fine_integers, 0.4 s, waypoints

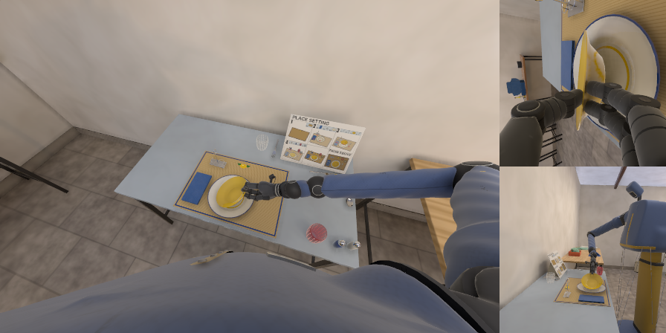R 510 53 131, 19 82 -55, -12 -53 -84, 0, tips 0 -8 176, 15 13 176, -15 13 176. Base. Head 4 55. Camera 127 -2 913, 57 5 -82, 7 -100 0
51035,5292,13122,-21393,2368,-1382,0,0,-843,17584,1517,1322,17587,-1517,1253,17637,0,0,0,749,9643

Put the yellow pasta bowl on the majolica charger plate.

51035,5292,9122,-24043,2666,-1090,0,0,1797,15937,1517,-34,17097,-1517,-299,17055,-11,-48,-2,733,9643
